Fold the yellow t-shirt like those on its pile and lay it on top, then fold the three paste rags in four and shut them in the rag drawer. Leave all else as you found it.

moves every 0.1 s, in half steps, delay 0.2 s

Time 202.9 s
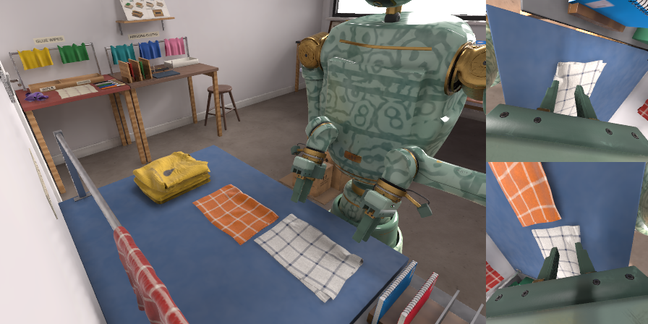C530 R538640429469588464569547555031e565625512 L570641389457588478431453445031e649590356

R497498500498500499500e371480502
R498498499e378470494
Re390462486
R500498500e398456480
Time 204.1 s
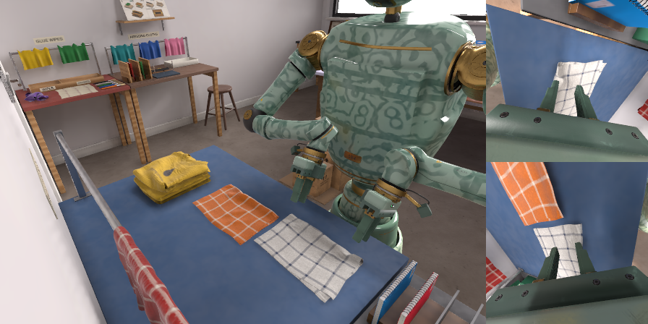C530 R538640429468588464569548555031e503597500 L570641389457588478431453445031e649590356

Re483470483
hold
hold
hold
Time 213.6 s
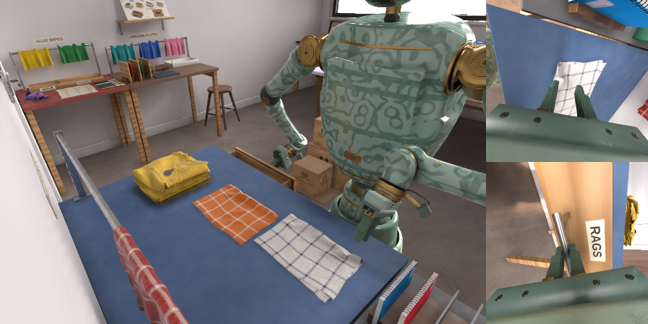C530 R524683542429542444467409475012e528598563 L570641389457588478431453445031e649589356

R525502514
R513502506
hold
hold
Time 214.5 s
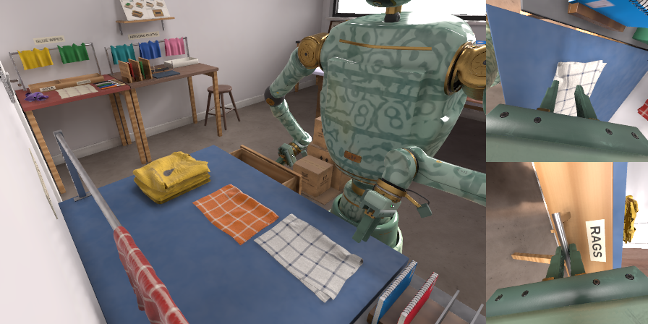C530 R529683546429543444466410474012e531599564 L570641389457588478431453445031e649589356

R515502507
R513502506
R513502506
R515502507
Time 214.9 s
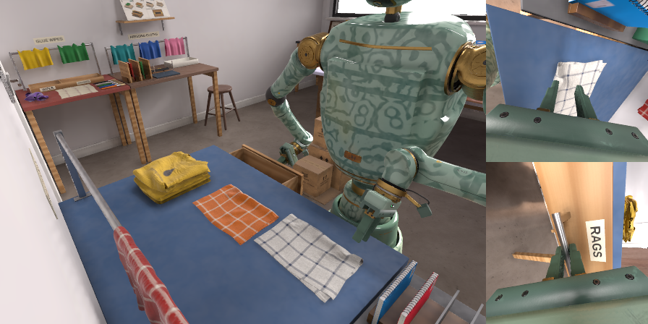C530 R531683548429543444466410474012e533599565 L570641389457588478431453445031e649589356

R515502507
R513502506
R513502506503498500500
R515502507
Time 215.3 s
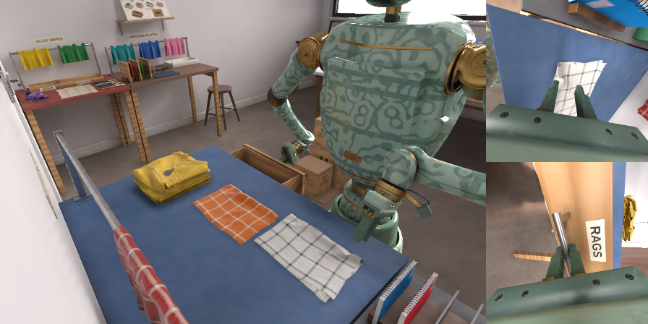C530 R533683549429543444466410474012e534600565 L570641389457588478431453445031e649589356

R515502507
R515502507
R513502506
R513502506
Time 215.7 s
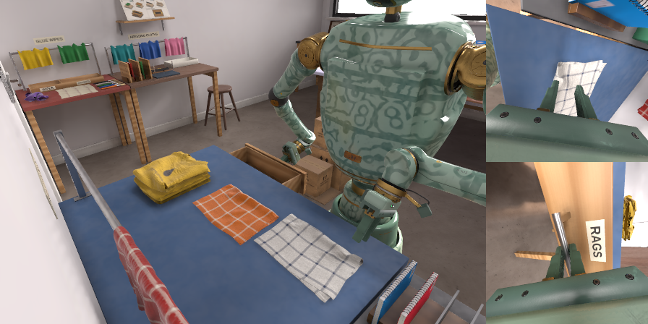C530 R535683551429543444466410474012e536600566 L570641389457588478431453445031e649589356

R515502507
R515502507
R513502506
R513502506
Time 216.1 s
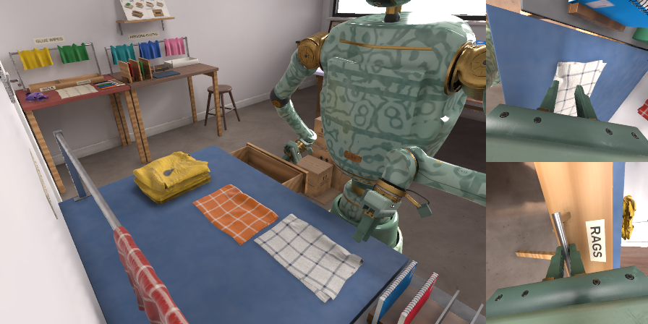C530 R537683552429543444466410474012e538600566 L570641389457588478431453445031e649589356

R515502507
R515502507
R513502506
R513502506
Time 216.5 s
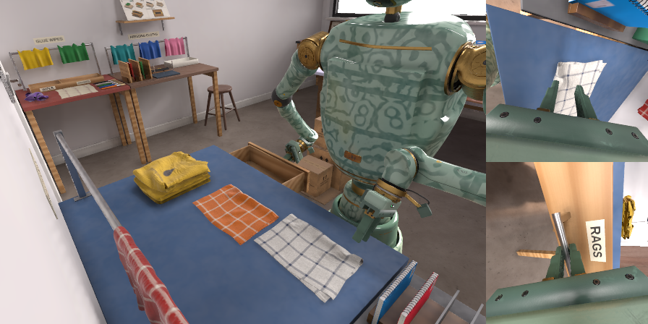C530 R539683554429543444466410474012e540601566 L570641389457588478431453445031e649589356

R515502507
R515502507
R513502506
R513502506
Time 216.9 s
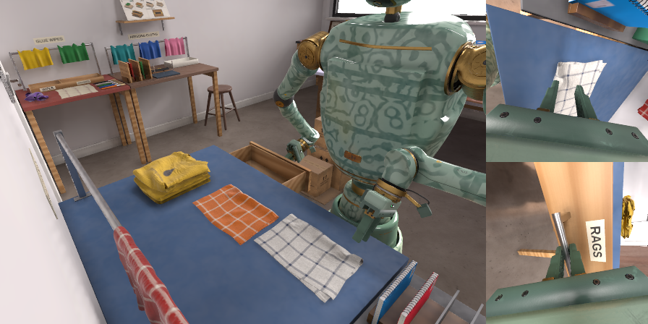C530 R541683555429543444466410474012e542601567 L570641389457588478431453445031e649589356

R515502507
R515502507
R513502506
R513502506
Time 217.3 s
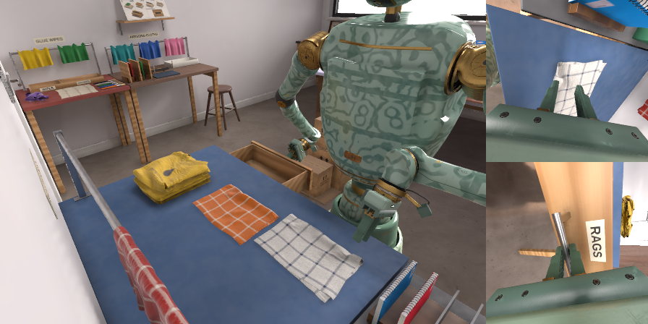C530 R543683557429543444466410474012e544602567 L570641389457588478431453445031e649589356

R515502507
R515502507
R515502507
R513502506
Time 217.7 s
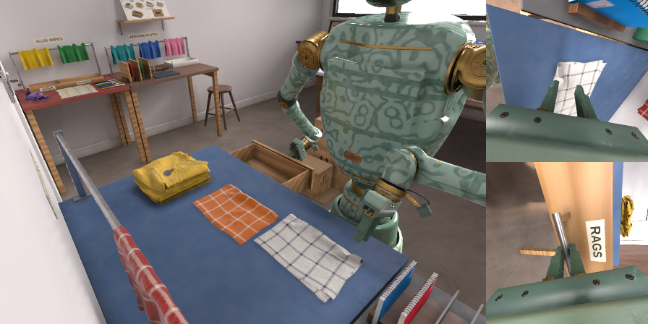C530 R545683558429543444466410474012e546602567 L570641389457588478431453445031e649589356

R512502508
R512502508
R513502509
R513502509
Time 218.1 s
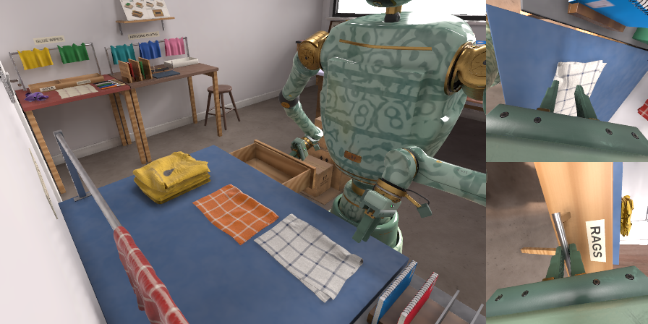C530 R547683560429543443466410474012e548603567 L570641389457588478431453445031e649589356

R512502508
R512502508
R512502508
R512502508
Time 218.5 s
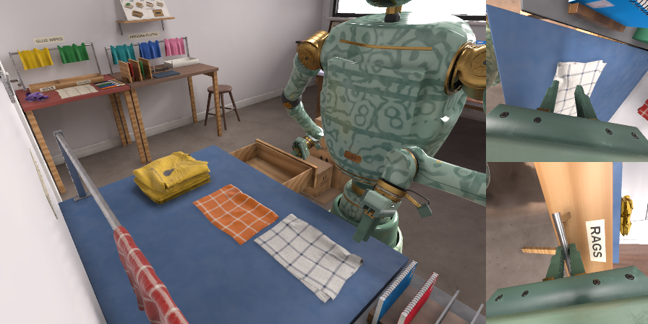C530 R549683562429543443466410474012e550603567 L570641389457588478431453445031e649589356

R512502508
R512502508
R512502508
R513502509
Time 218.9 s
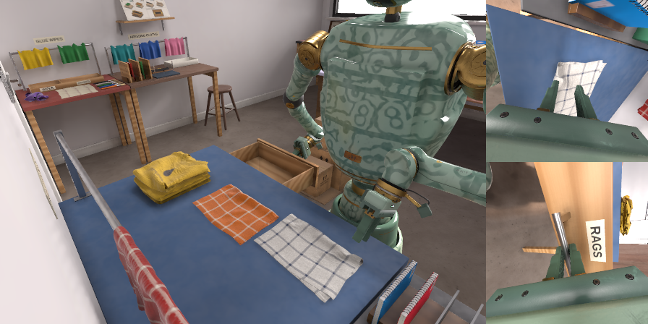C530 R551683563429543443466410474012e553603567 L570641389457588478431453445031e649589356

R513502509
R512502508
R500500500500500500500
hold
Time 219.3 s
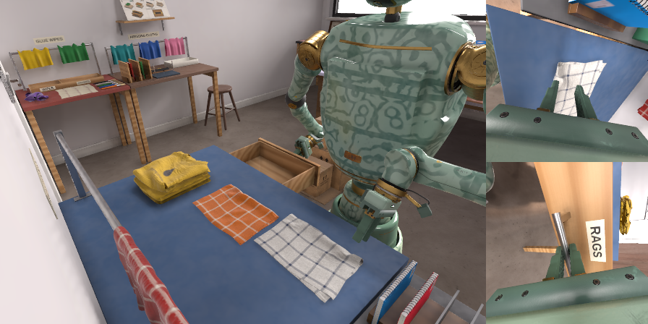C530 R552683564429542443466409474012e555604567 L570641389457588478431453445031e649589356

hold
hold
hold
R502500501500500500519
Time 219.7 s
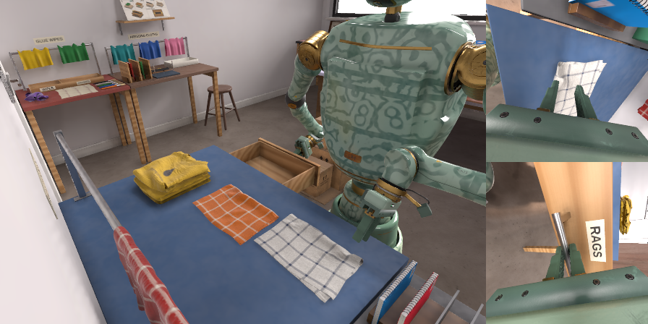C530 R552683564429542443466409474012e554604567 L570641389457588478431453445031e649589356

hold
hold
hold
hold
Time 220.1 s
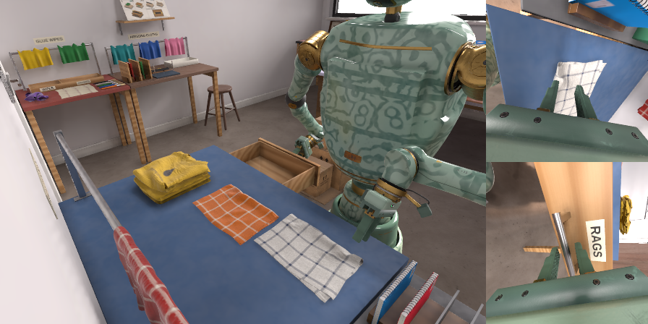C530 R552683564429542443466409474031e554604567 L570641390457588478431453445031e649589356

hold
R527482521
R549462538502500501500
R532440528502500494500
R502422507502502489503
R481410494501504487500
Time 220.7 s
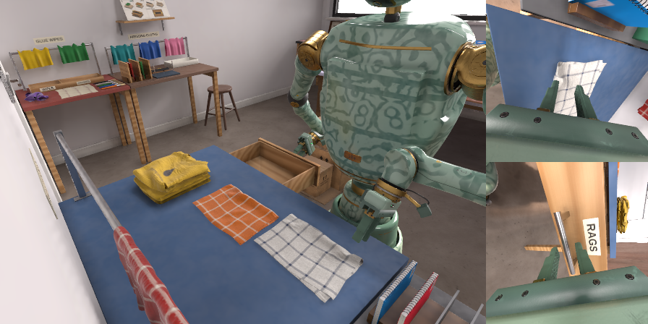C530 R559677569429543444466410474031e555599572 L570641390457588478431453445031e649589356

R475406489499502489500
R471422485498502487500 L503500500501498498500
R465446483495504488500 L502500501503494500500
R456464478494506489500 L499498502504488498500
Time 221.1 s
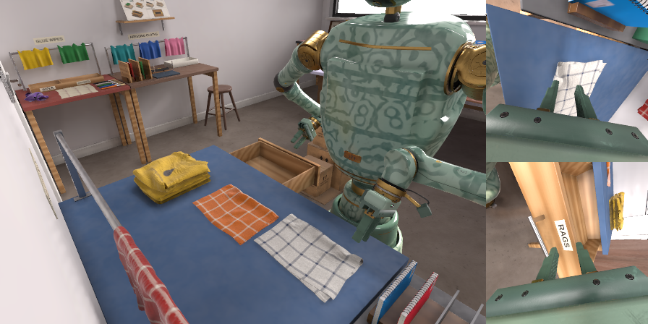C530 R555658568433552447455415473034e537582580 L570641389457588478431453445031e649589356

R447472467491508489500e444460491 L499498502505486497500
R438478459491508489500 L497500503507486498500
R429480451494508489500 L497500503507484498503
R424482444494508489500 L496498505505484497500
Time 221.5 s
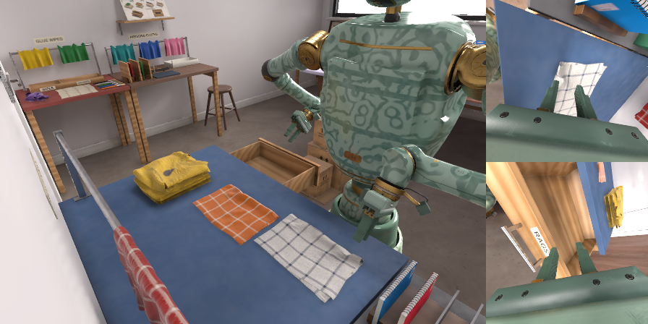C530 R544650562435556449446418480034e524571579 L570641390461589478436456438031e647591356

R418484439492508488503 L493498505505484497500
R416486435492510488500 L493498505507484498500
R417486431492510488500 L493498508507484498500
R420486428492508488500 L493498508507484498500
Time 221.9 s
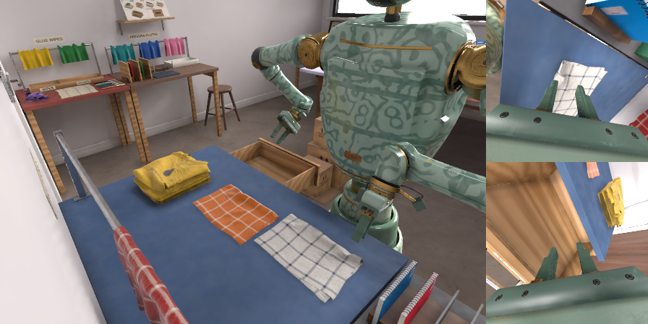C530 R524647547436559451437423489037e516556578 L568641391466591477444461427034e643594358

R424488429494508489500 L492498506505484497500
R431490430494508489500 L492498506505484497500
R441490430492510488500 L493498508507484498500
R454488434492510488500 L493500508507484498500
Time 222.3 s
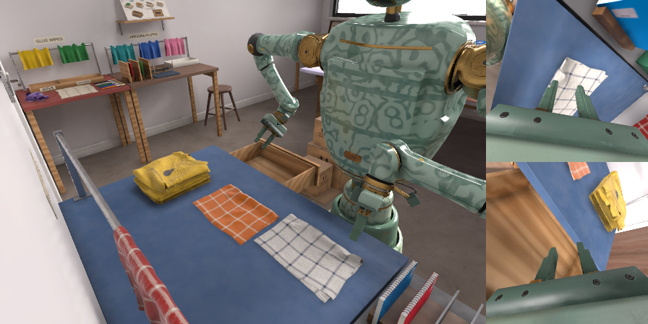C530 R509645533438562452430428497037e514546577 L567641392470593478452465419034e639596360

R461488435493512486500 L492500506507482498503
R470490434495516485500 L491500508507480498500
R477492429494518482503 L489500509508478499500
R480492422493518481500 L488500508508476499500
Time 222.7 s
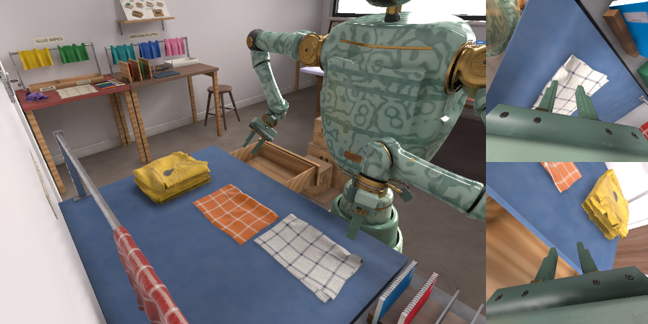C530 R499643516441566455423437509037e513545576 L565641394475595479465471411037e635598361

R484490417493518481500 L488500508508476499500
R487490414496520480500 L486500509508476499500
R492492411496520480500 L486502509508476499500
R496494407493520481500 L485502511508476499503
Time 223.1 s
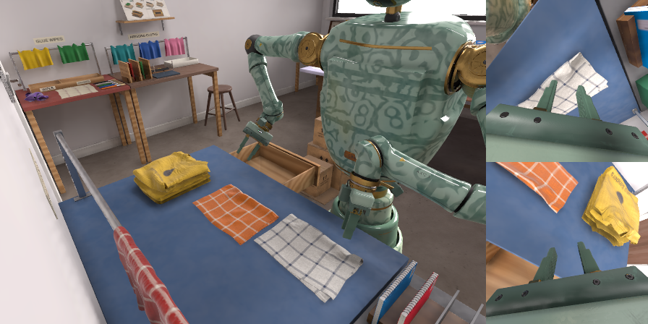C530 R495641498445573460417450523040e510554573 L562641396479596481482477404037e630600363

R498494411494518482500 L486500509508478499500
R499496446498510490500 L492500506506488500500
R500498484500504497500e502522494
Re515516510
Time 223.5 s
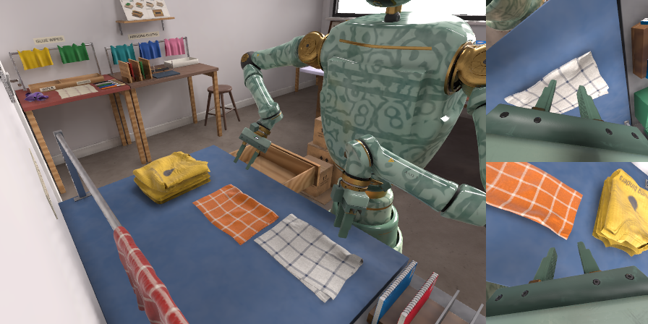C530 R494640481450578463414461534040e506568565 L559641398482597484497483402040e626601365

Re521518513
Re521520513
Re522520511
Re524522513
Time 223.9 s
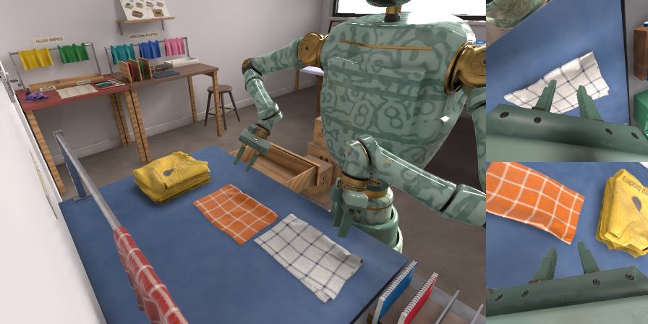C530 R494640480450579464415461535040e509572567 L559641398482597484497483402040e626601365

Re529526512
Re532530512
Re536532510
Re542536510
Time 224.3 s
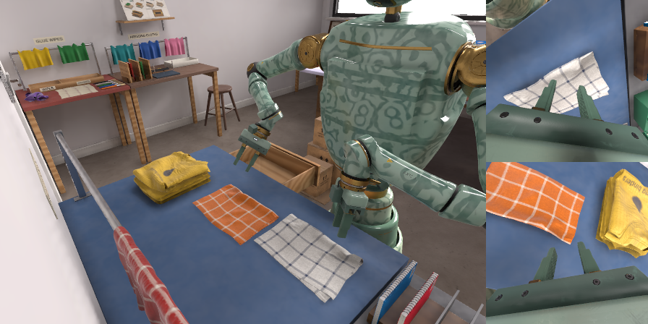C530 R494640480450579464414461535040e516578570 L559641398482597484497483402040e626601365

R502500501e547542509
Re554546508
R501500493500502497500e551552494 L499498502502496501500
R501498459498510490500e524574452 L493498505504488501500
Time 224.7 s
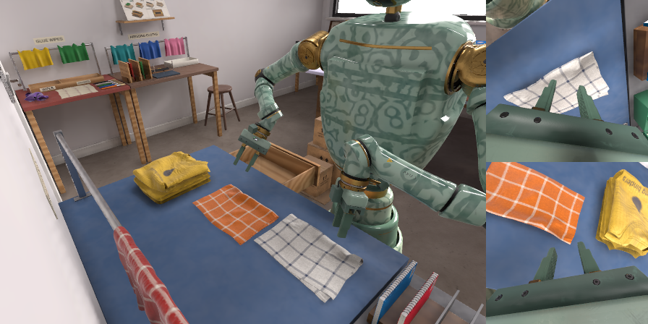C530 R494640480450579463414462535040e526586572 L559642398482597484497483402040e626601365

R506498420495518485500 L488502508507480498500
R510498403494520482500 L485502508508476499500
R515496404496520480503 L486502509508476499503
R523496409496518480500 L489502512508476499500
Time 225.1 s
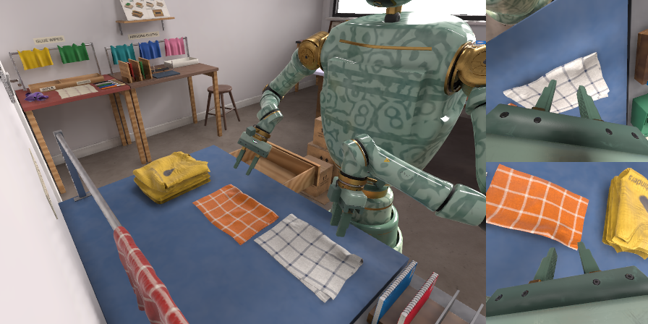C530 R495640468454582466415470543040e527604555 L557642399484598485507487401040e623602366

R528498413496516480500 L489500509508478499500
R530500417501514480500 L491500508507480498500
R530502420509512481500 L492500506506482500500
R530502420510512482500 L492500506503482500500
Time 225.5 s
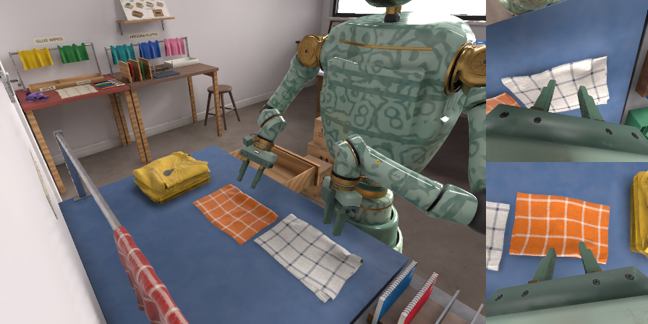C530 R500639448462588470418483555043e523613530 L554642401487599489525493403043e620602368

R531502421510510482500e497500391 L491500508504482498500
R534502421511510481500e504496392 L492500509504482498500
R536502420511510481500e503486394 L493502508504482498500
R534502418510510482500 L493502508504482498500
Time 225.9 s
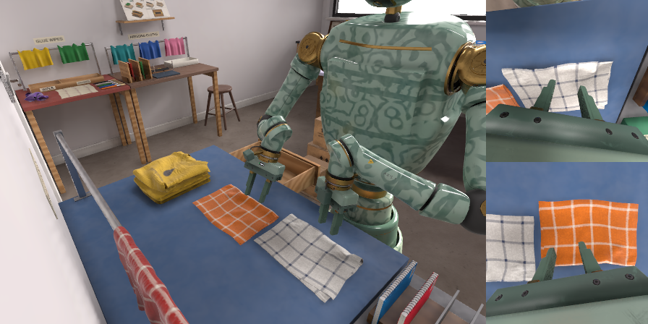C530 R508640428474595483422490562043e522613505 L552642403490599491540495409043e617602369

R533502420509510481503 L493500508504482498503
R534504421509510481500 L495500506504484498500
R536504420510510482500e544474401 L495500506503484500500
R537504418511512481500 L493500508503482500500
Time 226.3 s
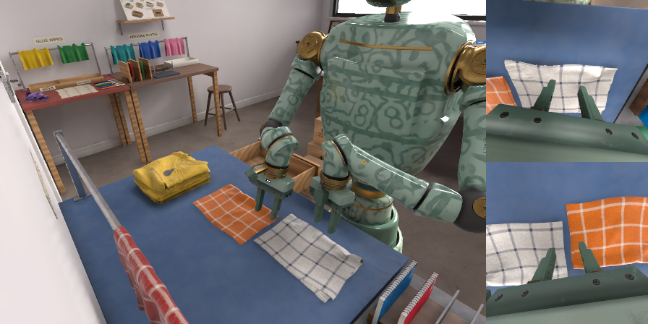C530 R514641412485599491425495566046e525608483 L551643404492599492551497414046e614602370

R537506418510510482500 L495500506504482498500
R535506417510510482500 L495500506506482500500e496504507
R536506425509510484500 L496500507506484500500e498506509
R524504457502506491500
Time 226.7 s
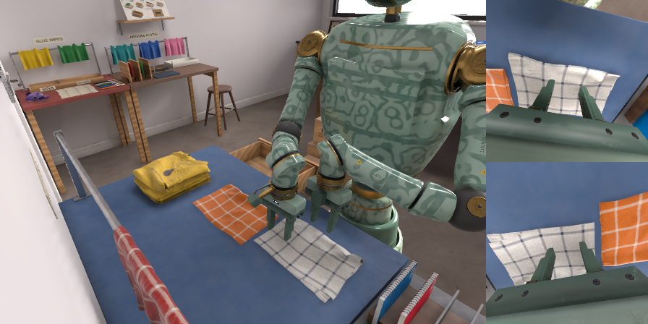C530 R523643391501600503431498573046e536596460 L549643406494600495564499423046e612603371

R506502490 L500500500500498500500
R497500500497500500500
hold
hold
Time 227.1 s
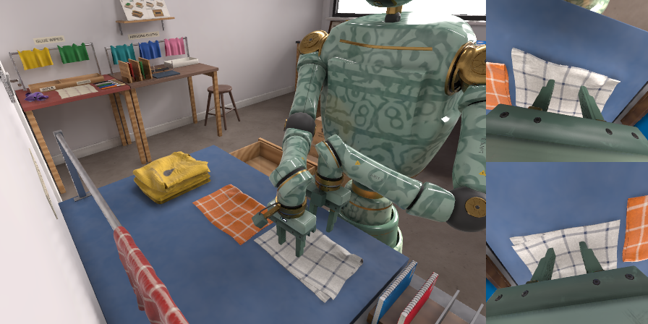C530 R526643386505600505433500574046e539590453 L549643406495600495567500425046e612603372

R503516500 L502516501
R504532498e504498498 L502532504
R504538495e498494496 L503538505
R501536496e495492496 L503536503
